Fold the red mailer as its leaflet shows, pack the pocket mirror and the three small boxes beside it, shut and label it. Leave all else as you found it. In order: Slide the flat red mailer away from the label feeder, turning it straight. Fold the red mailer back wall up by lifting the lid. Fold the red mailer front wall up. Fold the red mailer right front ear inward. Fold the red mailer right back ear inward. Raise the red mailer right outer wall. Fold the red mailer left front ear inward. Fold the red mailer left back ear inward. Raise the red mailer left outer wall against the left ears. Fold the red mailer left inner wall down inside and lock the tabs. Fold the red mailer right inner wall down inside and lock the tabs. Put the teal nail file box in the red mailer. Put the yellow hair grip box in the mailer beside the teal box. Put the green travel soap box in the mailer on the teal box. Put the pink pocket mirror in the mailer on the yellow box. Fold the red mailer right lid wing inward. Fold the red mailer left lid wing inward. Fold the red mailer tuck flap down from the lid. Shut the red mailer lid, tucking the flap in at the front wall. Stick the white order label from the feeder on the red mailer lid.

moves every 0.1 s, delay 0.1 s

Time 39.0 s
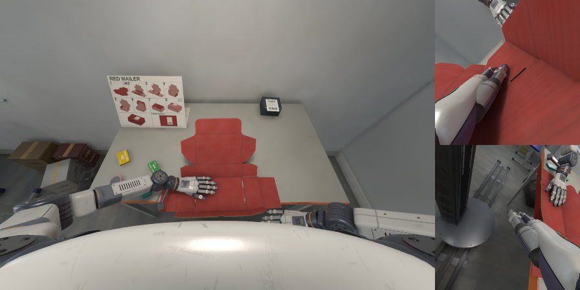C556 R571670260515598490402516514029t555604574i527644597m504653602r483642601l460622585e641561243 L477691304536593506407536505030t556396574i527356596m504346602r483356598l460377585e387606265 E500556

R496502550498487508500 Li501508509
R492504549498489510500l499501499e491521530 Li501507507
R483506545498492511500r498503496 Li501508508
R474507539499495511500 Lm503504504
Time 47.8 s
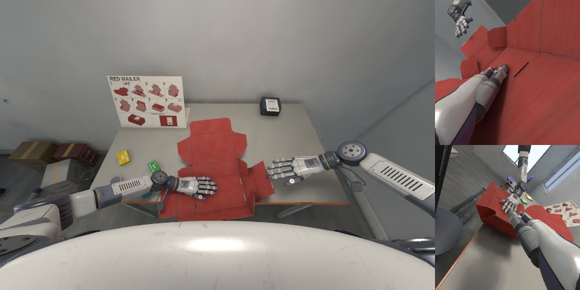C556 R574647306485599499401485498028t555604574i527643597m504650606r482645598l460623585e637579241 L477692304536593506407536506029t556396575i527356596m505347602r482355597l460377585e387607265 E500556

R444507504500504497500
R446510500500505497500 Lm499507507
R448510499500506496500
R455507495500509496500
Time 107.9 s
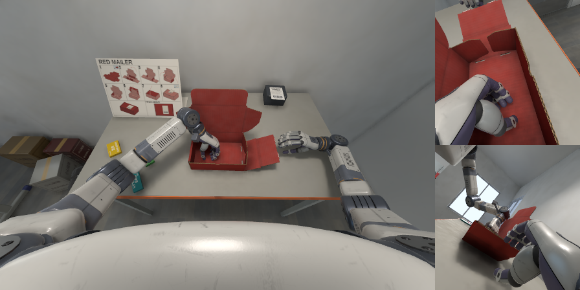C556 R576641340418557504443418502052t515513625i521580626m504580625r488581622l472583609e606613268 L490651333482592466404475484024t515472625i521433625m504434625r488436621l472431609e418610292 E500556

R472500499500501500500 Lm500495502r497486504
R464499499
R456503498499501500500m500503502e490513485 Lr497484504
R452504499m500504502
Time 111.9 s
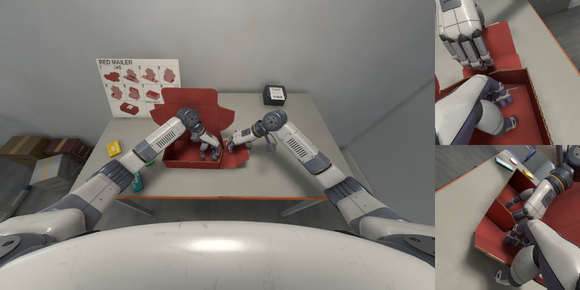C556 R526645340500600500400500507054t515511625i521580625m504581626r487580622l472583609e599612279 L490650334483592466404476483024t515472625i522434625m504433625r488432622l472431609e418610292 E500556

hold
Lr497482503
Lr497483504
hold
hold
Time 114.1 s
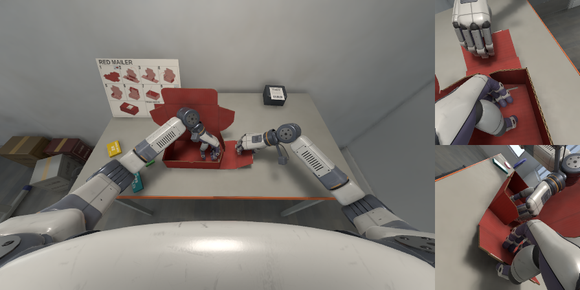C556 R533648339486598516401485508027t515523624i521565625m504566625r487562622l473564609e608613266 L490650334483592466404476483024t515472625i522434625m504433625r488433622l472431609e418610292 E500556

R502501502500500507500t500504500m500497500r500498500l500498500
R502501502501500506500i500496500m500497500 Lr497485504
R502501502501500505500m500497500r500498500l500498500
R501501501500500503500t500504499i500495499m500496499r500497500l500498500
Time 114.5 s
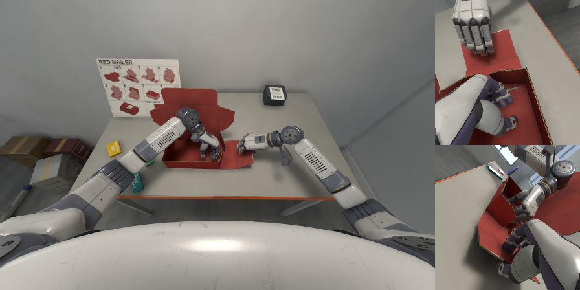C556 R533648339477596516403475507022t515526624i521563625m504563625r487559622l473561609e608614263 L490651334483592466404476483024t515472625i522434625m504433625r488433621l472431609e418610292 E500556

Rt500506499i500493499m500495499l500497500
Rt500507499i500493499m500495499r500498500
Rt500507499i500493498m500495499
Rt500508498i500491497m500494498r500498500l500498500
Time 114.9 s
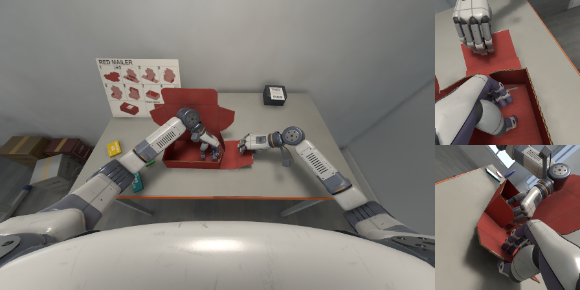C556 R533648339474595516404472507017t515529623i521560625m504561625r487557622l473558609e608614262 L490651334483592466404476483024t515472625i522434625m504433625r487433621l472431609e418610292 E500556

Rt500508498i500490497m500493498r500497499l500497500
R500502502500500500500t500508498m500493498 Lr498486504
R501502502t500508498i499490497m500493497r501496498
Rt500509498i499489496m501492497r501497499l500499500
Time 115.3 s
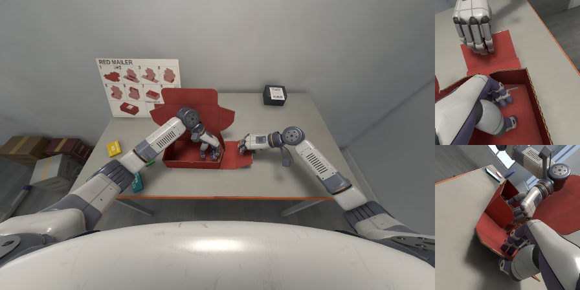C556 R533648339473595516404472507010t515534622i521558625m504558625r487555622l473556609e608615262 L490651334483592466404476483024t515472625i522434625m504433625r487432622l472431609e418610292 E500556

Rt500509498i499488496
Rt500510498m501492497l500499500
Rt500510497i499487495m500491496r500497499l500498500
Rt500511497i499486495m500490496
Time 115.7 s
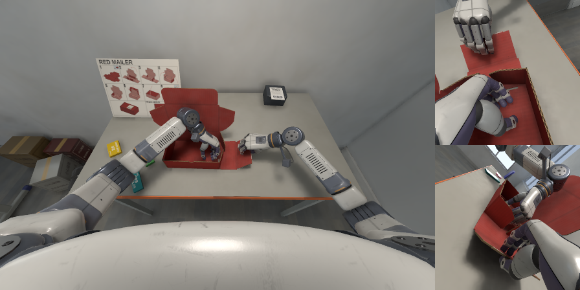C556 R533648339473595517404471507005t515537622i521556625m505557625r488554621l473555609e608615262 L490651334483593466404476483024t515472625i522434625m504433625r487433622l472431609e418610292 E500556

Rt501511496i499485494
R500502502499500497500t501512496i498484493m500489495r501496498
R496503502499500493500
R491504502499500488500t501513495i499484493 Lr498487504
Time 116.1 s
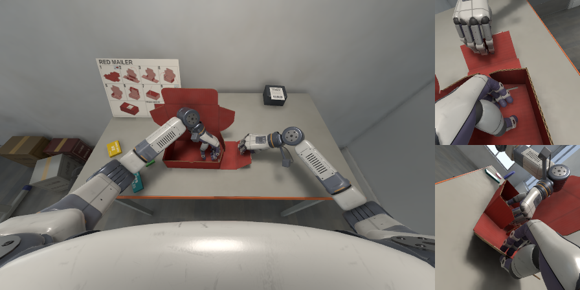C556 R533648339473595516404472507003t515538622i521556625m504556625r487553621l473553609e608615262 L490650334483593466404476483024t515472625i522434625m504433625r487432622l472431609e418610292 E500556

R487505503499500485500t502516494i500483493m501489495l500498500
R485508503498500484500
R484511503498500484500t502520492i499487494r500500501
R485512504498500485500t503523491m501495498
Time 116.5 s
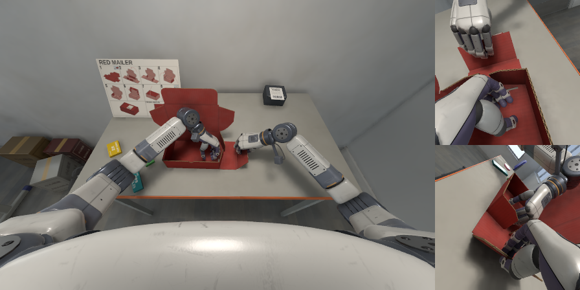C556 R528648339489598516401488506000t514536623i518549623m503551623r488550620l473551609e605614269 L490651334483593466404476483024t515472625i522434625m504433625r487433622l472431609e418610292 E500556

R486512504498500487500t504527488i502491496m501497499
R488512504498500490500t504529487r500498499
hold
Rt504530486i498491496 Lr499486503
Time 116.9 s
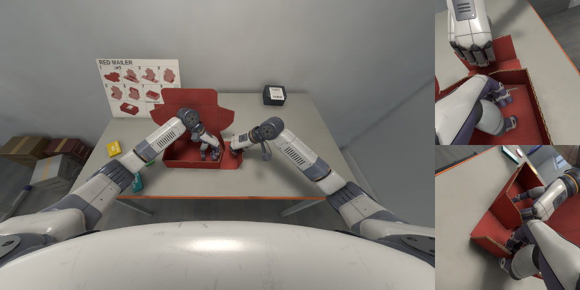C556 R525649340505599514400504507000t515535623i521547622m504548621r488551621l473551609e599614277 L490651334483593466404476483024t515472625i522434625m504433625r487433622l472431609e418610292 E500556

hold
Rt504531485i499488494m500496498 Lr499487503
Ri502486493m500494498r500498499
hold
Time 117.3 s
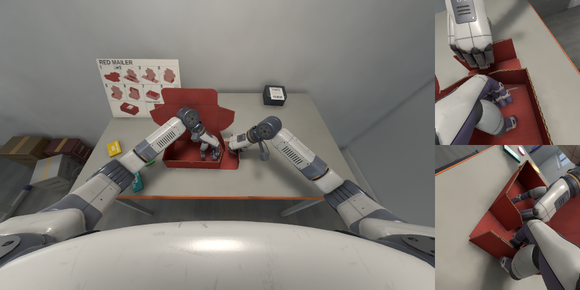C556 R524649340507599514400506507000t514536622i517548623m504549622r488550620l473551609e599614277 L490651334483593466404476483024t515472625i522434625m504433625r488433622l472431609e418610292 E500556

Rt503524491i500489495m501495498
R499506502498500501500t501509497i499496498m500499499r500499500
R499504503498500502500t500499500i499501500m500501500r500501500l500501500
R499501504497500503500t500497500i499504500m500504500r500504500l500504500
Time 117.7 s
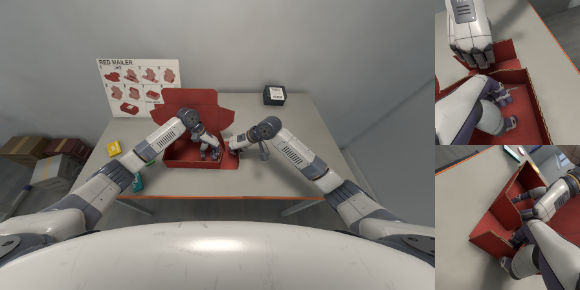C556 R524649340507599514400506506000t515536623i519548623m505549623r488550620l473551609e599614277 L490651334483593466404476483024t515472625i522434625m504433625r488433622l472431609e418610292 E500556

R499498504497500504500t500496499i499506500m500506500r500506500l499506500
R499495503497500504500t500484501i499519502m500520502r500520501l499519501 Lr498487503
R499495502498500503500t500481501i501521503m500517502l500523500
R500497502498500502500t500481501i502518502m500516502
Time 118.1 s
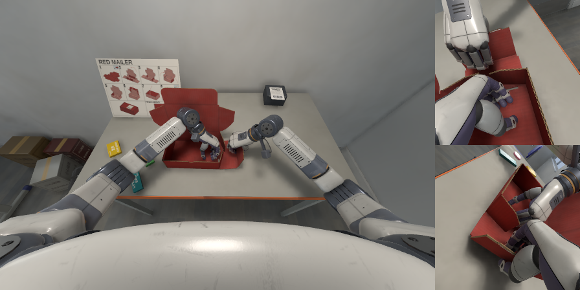C556 R523648340502599510400502506014t515528623i518556623m504558623r487558621l472559609e599613277 L490651334483592466404476483024t515472625i522434625m504433625r488433621l472431609e418610292 E500556

R500499502499500501500t501487500m500509501r500509500
Rt501497500i502504500l500503500
Rt500504500 Lr497488504
Rt500506500
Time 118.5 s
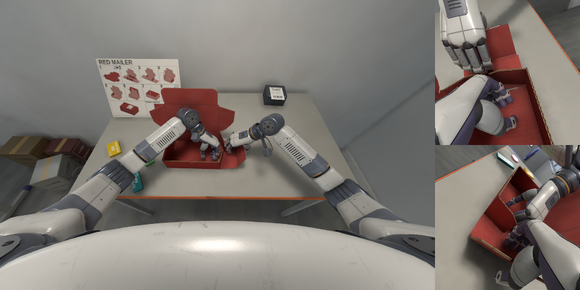C556 R523647340500600509400500506050t515509624i520574625m504574625r487575621l473577609e599613277 L490651334483592466404476483024t515472625i522434625m504433625r488433621l472431609e418610292 E500556

Rt500506500i500499500m500499500r500494500l500493500
R501494501t500501501i500501501m500502501r500497501l499496500 L497509498
R502481501t500489502i500513502m500514502r500509502l499509500 L497507498498500501500
R503467501t500477500i500525500m500527500r500525503l499524496 L498503499499500501500
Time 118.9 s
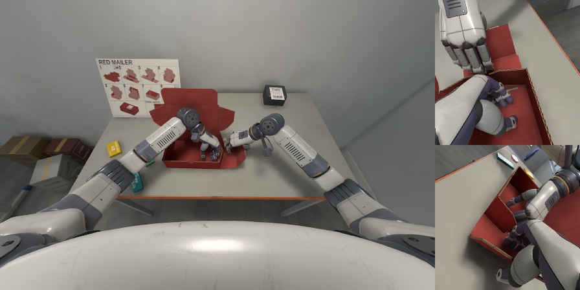C556 R523646340500600509400500506044t515515624i521575626m504575625r487572621l473573609e599613278 L490651334483592466404476483024t515472625i522434625m504433625r487433621l472431609e418610292 E500556

R504459501t500476498i500526498m500527499r500525500l499526494 L499499500499500500500r498487503
R503463501498504501500t500484497i500515497m500518498r500518498l501517494 L492496500501501501500
R501476502496509502500i500508498r500513497 L477495500504502501500r499490502
R498488502495514502500l501504498 L460497500507503502500
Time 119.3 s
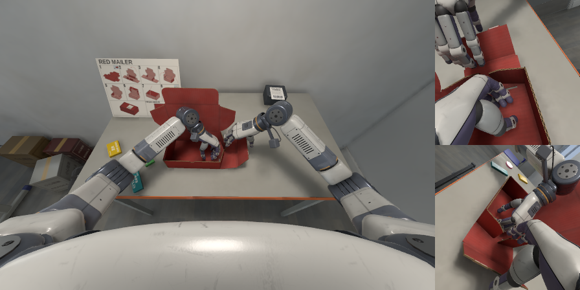C556 R525631340500600508400499508096t515491624i521602625m504604626r487599623l471601604e601609281 L489649333483593467404477483024t515472625i522434625m504433625r486426624l472431609e417610291 E500556

R495494501494517502500t500499500 L449500500508504503500r501506499
R494497500493518503500 L447502500509504503500r502510498
R496498501493518503500 L450505500508503503500r502510497
R496498502493518503500 L462507501r501506498
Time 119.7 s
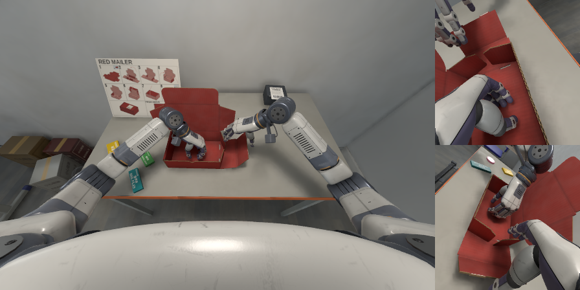C556 R524628340498600501404498527096t515488623i521606624m504606625r487607621l472605602e600609281 L473649334479595477404475485024t515472625i522434625m504433625r486424624l472431609e403607284 E500556

R496498501493518503500 L480510502497500500500
R496498501493519503500 L494510503491498499500
R496498501494518503500 L500507504486497498500
R496498502494518503500 L499507503486496499500
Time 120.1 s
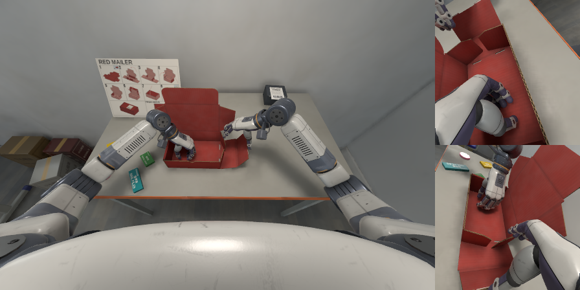C556 R522626340492599491416498554096t515488623i521606624m504606625r487607621l472605602e599612280 L461652335478595478404475486023t515473625i522434625m504435624r488434621l472431609e398606282 E500556

R495499502493518503500 L498507502490497500500m500497501
R495498502493518503500 Lm500497502
R495498501493518503500 Lm500496502r499495503
R495498502493518503500 Lr498494503
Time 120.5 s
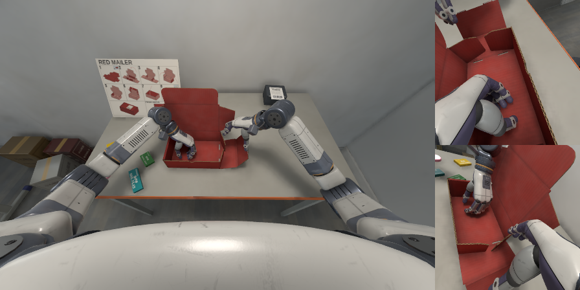C556 R519625340485598485432500574096t515488623i521606624m504606625r487607621l472605602e596614279 L461651335481592466404475486023t515472625i522434625m504436624r488436620l472431609e401606285 E500556

R495498502493518503500e488509497 Lm500496502
R495498502493518503500 Lm500495502r498493503
R495498501493518503500 Lr498493504
R496499502493518503500 Lr498492504
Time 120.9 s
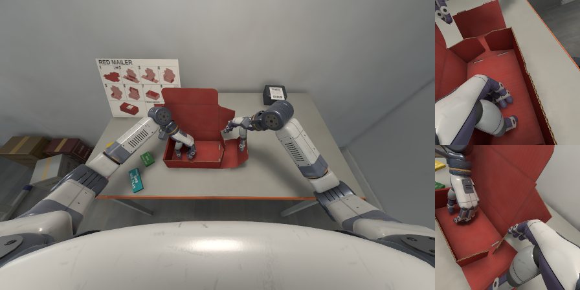C556 R517624341476595481453506588096t515488623i521606624m504606625r487607621l472605602e591617278 L461651335481592466404475486023t515472625i522434625m504435625r488436620l472431609e401606285 E500556

R496499502493518503500 Lm499495502r498491504
R495498502493518503500 Lm499495502
R495498502493518502500 Lr498490504
R495499501493518502500
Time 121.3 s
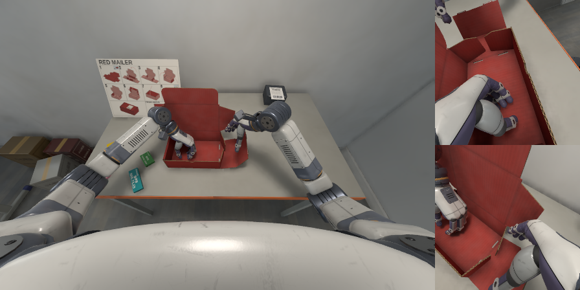C556 R516623341466592480477513596096t515488623i521606624m504606625r487607621l472605602e587620277 L461651336481592466404475486023t515472625i522434625m504434625r488436621l472431609e401606285 E500556

R495500501494517503500 Lr497489504
R496507502495514502500 Lm500495501
R496518502496508501500 Lr497488504
R497529502498504500500
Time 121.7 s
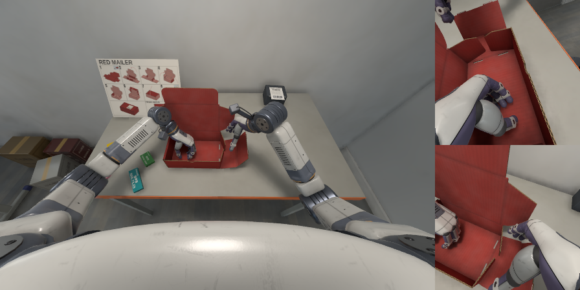C556 R514623341458589481499520598096t515488623i521606624m504606625r487607621l472605602e582622277 L461651336481592466404475486024t515472625i522434625m504434626r488436621l472431609e401606285 E500556

R497535502 Lr498487504
R497536502500500500500
R496536502 Lr498486504
R491528502
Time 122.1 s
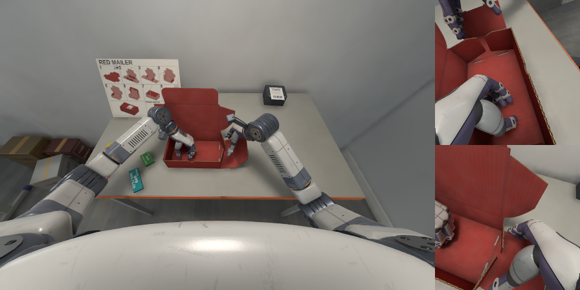C556 R513634341457588481503522597096t515488623i521606624m504606625r487607621l472605602e581625270 L461651336481592466404475486024t515472625i522434625m504433625r488435621l472431609e401606285 E500556

R484519502 Lm500497501
R478509502 Lr497485503
R474504502 Lm500498501
R473502502 Lr497484503
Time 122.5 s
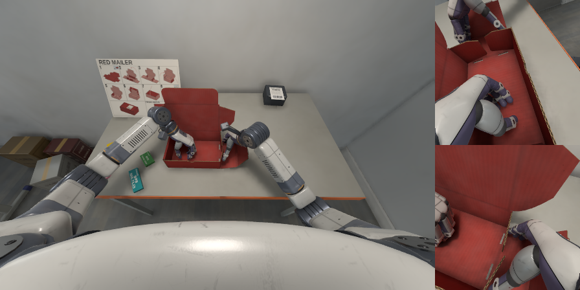C556 R507644341457588481502522597096t515488623i521606624m504606625r487607621l472605602e578627268 L461651336481592466404475486024t515472625i522434625m504432625r488435621l472431609e400606285 E500556

R472502502e484500510 L498509500497500501500
R476494502t505500500e494494516
R485481502t505499500e499491520 Lm500499501r497483504
R494468502t504498500e499491519
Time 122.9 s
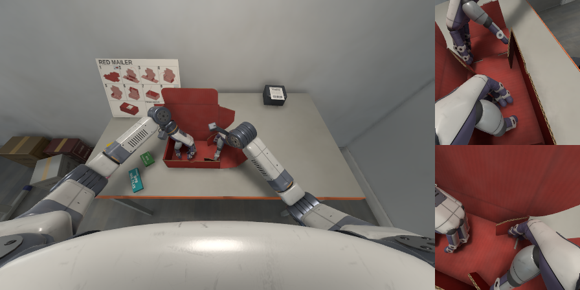C556 R497643341458588481502522597096t513490623i520605624m504606625r487607621l472605602e572627272 L461651336481592466404475486025t515472625i522434625m504432625r488435621l472431609e401606285 E500556

R499461501 Lr497483504
R501460502t500499500i501501499e500487522 Lm499500501
R501464502t499500500e506483525
R501475502t498500500i500501500e506486520 Lr497482504
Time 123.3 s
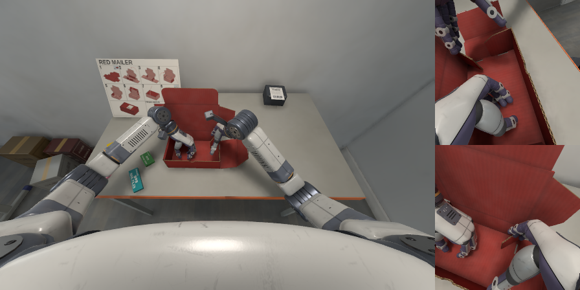C556 R496628341457588481503522598096t517487623i521605624m504606625r487607621l472605602e572623281 L461651336481592466404475486024t515472625i522434625m504432626r488434621l472431609e401606285 E500556

Lm500500501
R500499502 Lr496482504
Lr496481504
hold
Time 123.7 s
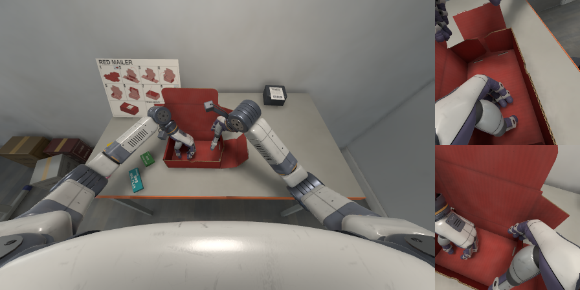C556 R496622341457588481503522598096t515487623i521606624m504606625r487607621l472605602e573619286 L461651336481592466404475486024t515472625i522434625m504433626r488434621l472431609e401606285 E500556

hold
Lm500499500
hold
R499502503 Lr496480504
hold
Lm500500499
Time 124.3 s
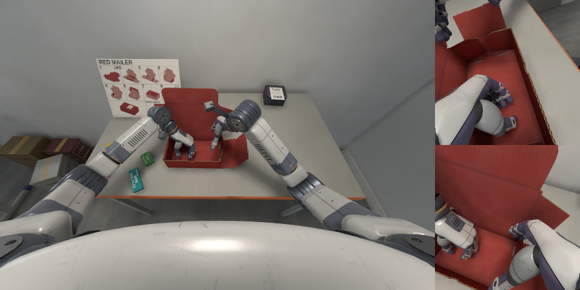C556 R496622341457588481503522598096t515487623i521606624m504606625r487607621l472605602e573619286 L461651336481592466404475486024t515472625i522434625m504433626r487434621l472431609e401606285 E500556

R500501502
hold
R501501502500499500500t500506501i500492501m500493500r500493500l500496503 Lr496479504
R506500501503495500500t500512501i500484501m500487500r500487500l500491505
R512498501506490501500t500513501i500485501m500487500r500487500
R518497500508486501500t500513500i500488500m500487500r500488500l500490504
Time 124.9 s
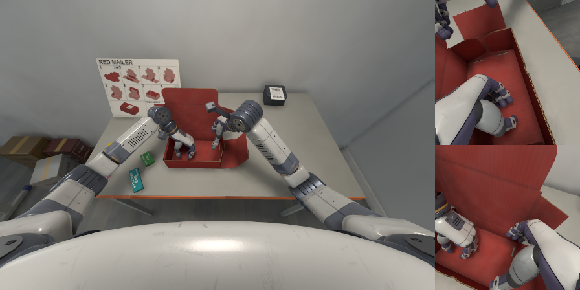C556 R498622341458589482498519598084t515496624i521594625m504597625r487597621l472598606e575619285 L461651336481592466404475486024t515472625i522434625m504433625r487434621l472431609e401606285 E500556

R521496500509484502500t500513500i500489500m500488500r500487500l500489503 Lr496479504
R522496500510483502500t500512500i500495500m500489500r500489500l500491502 Lr496478504
R522496500510483502500t500506500i500495500m500495500r500495500l500493501
R521496500510483502500t500501500i500499500m500500501r500497500l500496500
